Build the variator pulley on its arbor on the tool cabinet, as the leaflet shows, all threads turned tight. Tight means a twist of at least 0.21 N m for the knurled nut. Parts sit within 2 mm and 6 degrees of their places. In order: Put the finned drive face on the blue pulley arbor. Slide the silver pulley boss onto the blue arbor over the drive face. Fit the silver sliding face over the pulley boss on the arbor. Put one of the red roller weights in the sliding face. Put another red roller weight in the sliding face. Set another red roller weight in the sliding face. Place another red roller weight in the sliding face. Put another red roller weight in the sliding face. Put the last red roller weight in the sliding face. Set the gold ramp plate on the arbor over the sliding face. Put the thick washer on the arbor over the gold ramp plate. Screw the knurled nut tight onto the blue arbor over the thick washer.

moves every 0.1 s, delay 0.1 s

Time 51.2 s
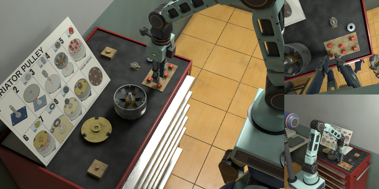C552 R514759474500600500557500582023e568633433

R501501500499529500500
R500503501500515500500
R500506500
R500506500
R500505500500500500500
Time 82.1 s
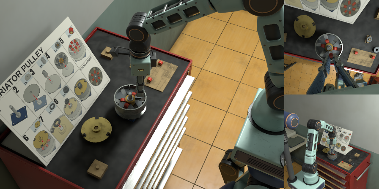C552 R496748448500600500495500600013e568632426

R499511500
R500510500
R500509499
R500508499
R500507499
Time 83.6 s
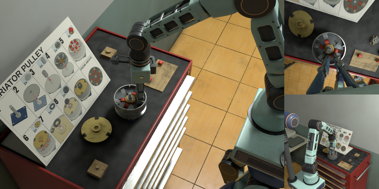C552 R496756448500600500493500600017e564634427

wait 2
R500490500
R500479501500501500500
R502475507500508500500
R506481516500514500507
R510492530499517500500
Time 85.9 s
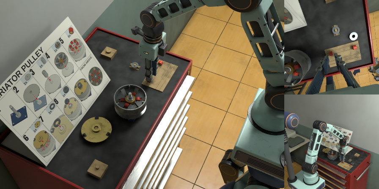C552 R507762479500600500547500588024e561637436

R499509501500499500500
R499510501
R500508500
R500506499
R500503500
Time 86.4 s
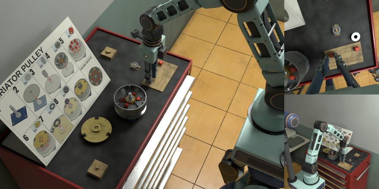C552 R507767479500600500546500589024e558638437

hold
hold
R500500500500500500483
hold
hold
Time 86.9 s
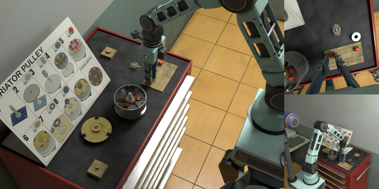C552 R507767479500600500546500589020e558639437

hold
hold
hold
hold
hold
R500487498500503500500
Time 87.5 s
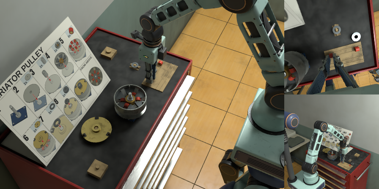C552 R507767479500600500546500589013e558639437

R498474494500507500500
R494465483500511500500
R489464471500513500500
R485468461500513499500
R483474455499512499500
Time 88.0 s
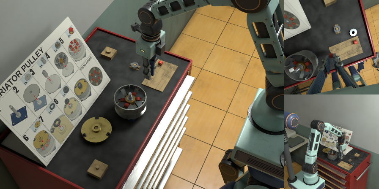C552 R504754472499600500559500581013e565634431

R482480452499511500500
R482485452499510500500
R483492454499511500500
R485499459499513500500
R490506473499512500500
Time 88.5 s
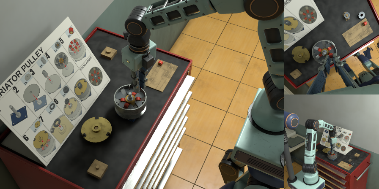C552 R495744447500600500574500567013e568632422

R495511487500509500500
R499510496500505500500
R500506499
R500503500
R500503501
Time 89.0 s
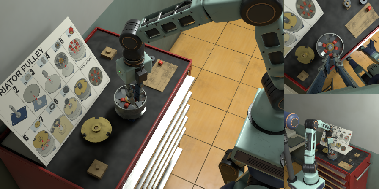C552 R492747439501600500583499556013e565633419

hold
hold
hold
R500504501
R500508501500501500500
R501510501
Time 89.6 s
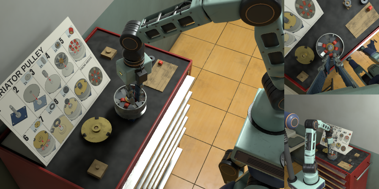C552 R492749440500600500583499556013e564633419

R501510501
R500509501
R501507500
R501507500
R501508500
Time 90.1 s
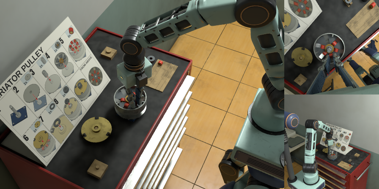C552 R492754440501600500583499555013e562635419

R500507500
R500504500
hold
hold
R500500500500500500510
R500500500500500500504
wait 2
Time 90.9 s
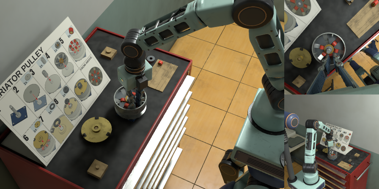C552 R492756440500600500583500555013e561635419

hold
hold
hold
hold
hold
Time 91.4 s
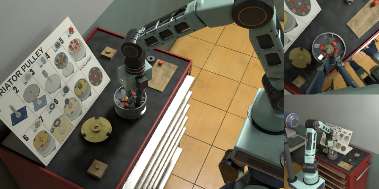C552 R492756440500600500583500555017e561635419

R500490501
R500478502500499500500
R503468508500495500500
R507467518500491500507
R512479532500490500500
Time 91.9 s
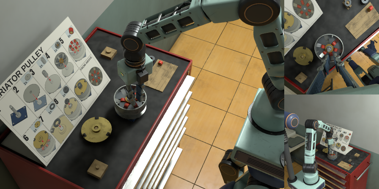C552 R493748441500600500582500558017e565633420

R515494543500491500500
R517505547500492500500
R517509548500491500500e496503512
R517511547500491500500
R517511548501492500500
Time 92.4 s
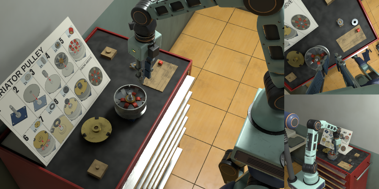C552 R501745463500600500570500571024e569632427

R517510548501492500500
R517510548501492500500
R517511546501492500500
R517513545501492500500
R515518540500492500500
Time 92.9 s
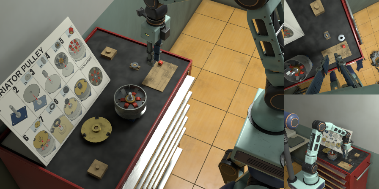C552 R510751489500600500559500581024e565635437

R511521532500493500500
R506520518501494500500
R502515507501496500500
R501510501501498500500
R500506501
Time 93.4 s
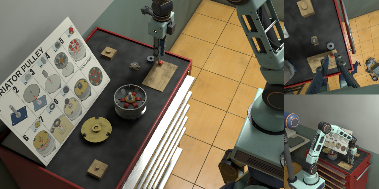C552 R515760503500600499548501588024e560640446

R500504500
hold
R500501500
hold
hold
R500505499500498500500
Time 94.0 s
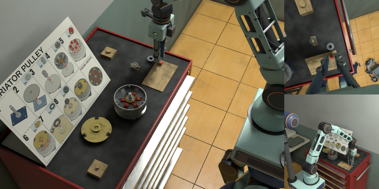C552 R516762503500600500548500588024e560640446

R500509499500496500500
R500511499
R500509500
R500505500
R500502500
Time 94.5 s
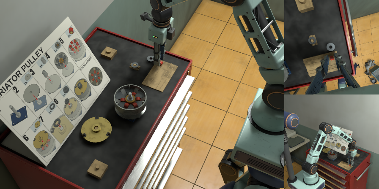C552 R516766503500600500545500589024e558642448

hold
hold
R500500500500500500483
hold
hold
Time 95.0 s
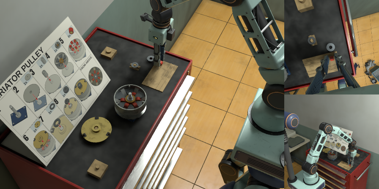C552 R516767503500600500545500589021e558642448

hold
hold
hold
hold
hold
R499490498500503500500
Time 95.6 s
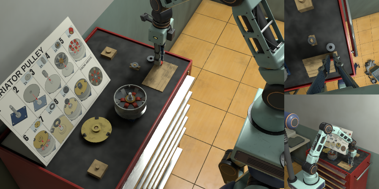C552 R516767503500600500545500589013e558642448

R496480494500506500500
R489474484500509500500
R482474473500511499500
R477477466500511499500
R475480463500509500500
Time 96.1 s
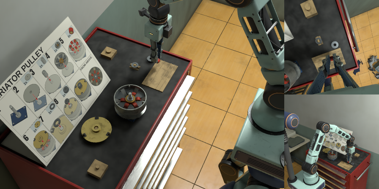C552 R511757496500600500556500583013e561638441

R475483463499507500500
R474483462499507500500
R475486462499507500500
R475487462499507500500
R474488461500507500500e494501482
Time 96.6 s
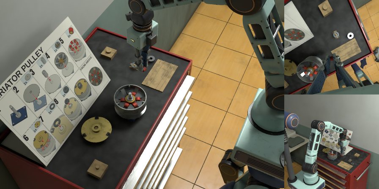C552 R497747476500600500568499574013e561636431

R474491461500508500500e492503482
R476497464499510500500
R480502471499511501500
R487507482499510501500
R494510491500507500500
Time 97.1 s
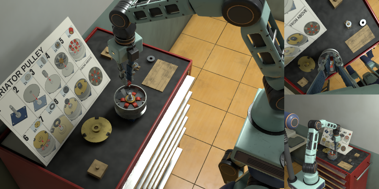C552 R484744457500600500579500561013e557638423

R498509498500504500500
R499506500
R500503500
R501502500
hold
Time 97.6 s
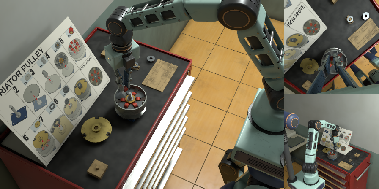C552 R482748454500600500584500555013e555639422

R500501500
hold
hold
R500503499500499500500
R500508499
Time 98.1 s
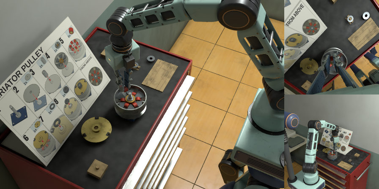C552 R482748454500600500583500555013e555639422

R500510500
R500510500
R501508500
R502507501
R501507501
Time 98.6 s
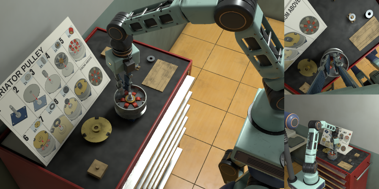C552 R482753454500600500583500556013e553640422

R500508501
R500506500
R500504500
R500502500
hold
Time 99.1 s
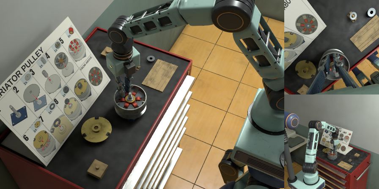C552 R483756454500600500583500556013e552641422

hold
R500500500500500500510
R500500500500500500504
hold
hold
hold
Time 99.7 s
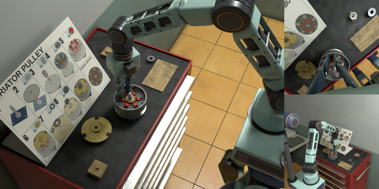C552 R483756454500600500583500556017e552641422

hold
R500489500
R499479499500499500500
R495476493500493500500
R489480485500487500523
R480489475500486500500
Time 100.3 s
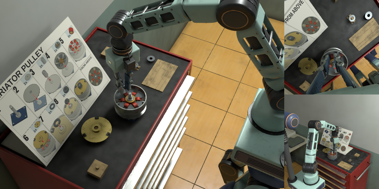C552 R482749453500600500580500560017e554639422

R474497467500487500500
R472505464500489500500
R472508464500491500500
R472511465500491500500
R473515466499489500500
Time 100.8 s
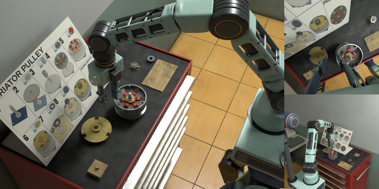C552 R469748437501600500565499576040e548644418

R478518472499488501500
R484519480500489501500
R491517488500491501500
R496513495500494501500
R499508500500497501500
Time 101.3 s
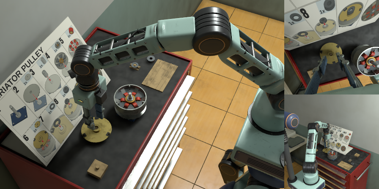C552 R458757423501600500549499587040e538653414

R500505500
R500504500
hold
R500501500
hold
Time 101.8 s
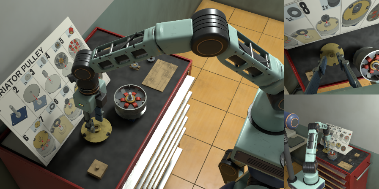C552 R458760423500600500546500589040e538654414

hold
R501505500
R501511500
R501512500
R500509500
R500505500
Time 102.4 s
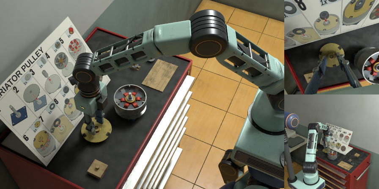C552 R458764423500600500546500589040e537655414

R500503500
hold
hold
R500500500500500500479
hold
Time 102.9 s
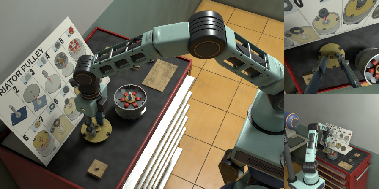C552 R458766423500600500546500589040e536655414

hold
hold
hold
hold
hold
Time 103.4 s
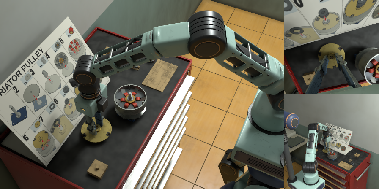C552 R458766423500600500546500589029e536655414

hold
R500485500e504495497
R502470502e510489498
R509460508500499500500
R519460516
R528464524
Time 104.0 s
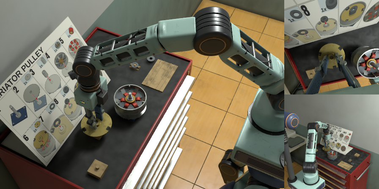C552 R460755424500600500546500589029e540651414

R535471528
R537477530
R537480531500499499500
R536487531
R532496526
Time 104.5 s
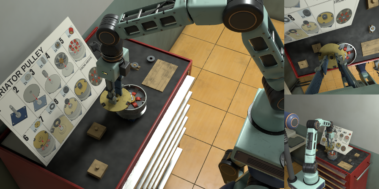C552 R478740439500600500545500589029e558637420

R521504518
R509509508
R503510502
R501507500
R500502500
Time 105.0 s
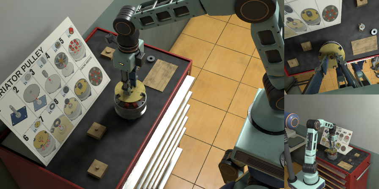C552 R488742447501600500545500589029e563634423

R500501500
hold
hold
hold
R500503500
R499506500
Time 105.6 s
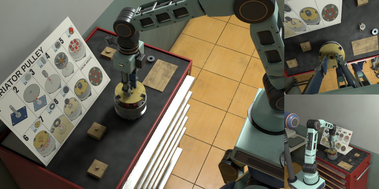C552 R488743447501600500545500589029e563634423

R499508500
R500508500
R501508499
R500509500
R500508500
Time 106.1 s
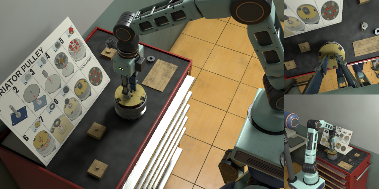C552 R488748447501600500545500589029e561635423

R500508500
R500506501
R500505500
R500503500500501501500
R500501500500502501500
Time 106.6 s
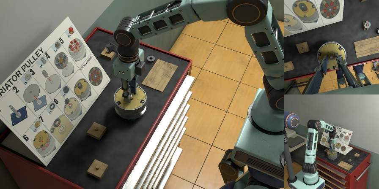C552 R488752447501600500545500589029e559636423

R500500501500502500500
hold
hold
R500500500500500500511
hold
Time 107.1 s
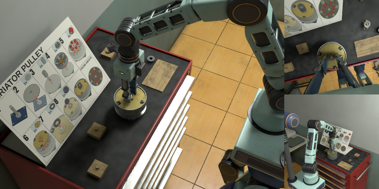C552 R488752447500600500547500588029e559636423

hold
hold
hold
hold
R500488502
R500477507
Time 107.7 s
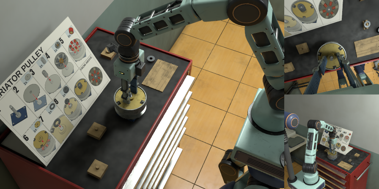C552 R488752447500600500547500588040e559636423

R502476524
R503483541
R503496551
R503506554
R503510554
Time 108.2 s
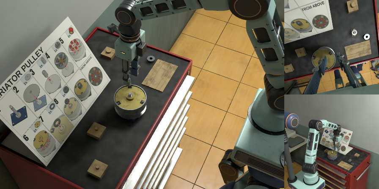C552 R489743462500600500547500588040e561636428

R503511554e484513519
R503513554
R503517551
R503524541
R502530530
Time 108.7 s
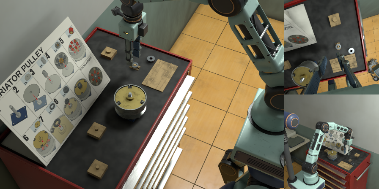C552 R491750491501600499547501588040e552644440

R500527515501499501500
R500519505
R500511500501500500500
R500506500
R499504500
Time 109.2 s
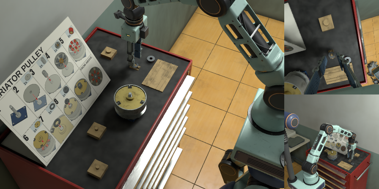C552 R491762500500600500546500589040e547650447

hold
R500501499
hold
hold
hold
R501505500
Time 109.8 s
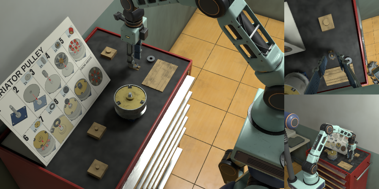C552 R491763500500600500546500589040e547650447

R502511500
R501512500
R500509500
R500505500
R500503500
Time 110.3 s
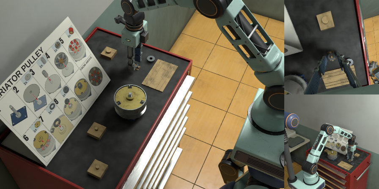C552 R492768500500600500546500589040e545651447

hold
hold
R500500500500500500478
hold
hold
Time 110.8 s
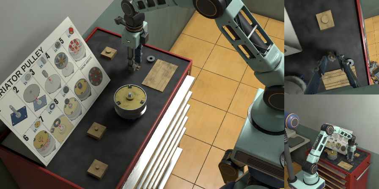C552 R492768500500600500546500589037e545652448

hold
hold
hold
hold
hold
R500493500
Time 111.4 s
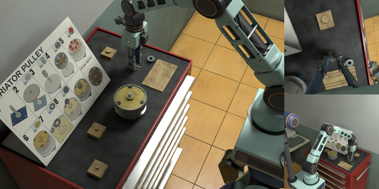C552 R492768500500600500546500589027e545652448

R499485499
R499476491
R499472482
R499472471
R498474462
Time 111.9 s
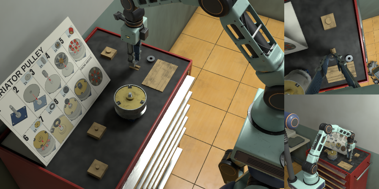C552 R491759496500600500546500589027e549647444

R497477457
R497479455
R497480454
R497482455
R497485455
